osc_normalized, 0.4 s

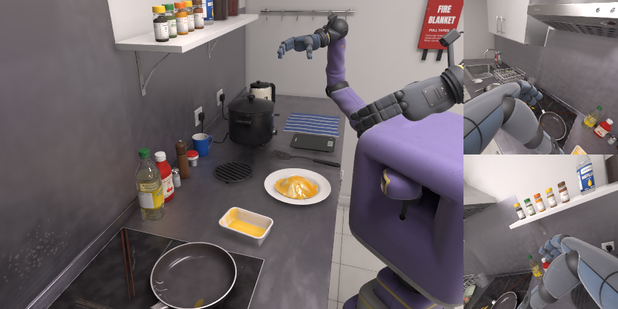R 259 -458 544, 73 51 -46, 58 -81 2, 83, tips 17 -11 104, 26 92 107, 7 92 107. L 459 75 553, 15 -77 -62, -97 -22 4, 83, tips 17 11 104, 26 -92 107, 7 -92 107. Camera 961 486 784, -38 -79 -47, -90 44 -2

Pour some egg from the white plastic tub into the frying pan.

[0.245, -0.009, -0.160, 0.295, 0.152, 0.000, -1.00, 0.000, 0.000, 0.000, 0.000, 0.000, 0.000, 0.000, 0.000, 0.000, 0.002, -0.001, 0.000, 0.000, 0.000, 0.000, -1.00, 0.000, 0.000, 0.000, 0.000, 0.000, 0.000, 0.000, 0.000, 0.000]
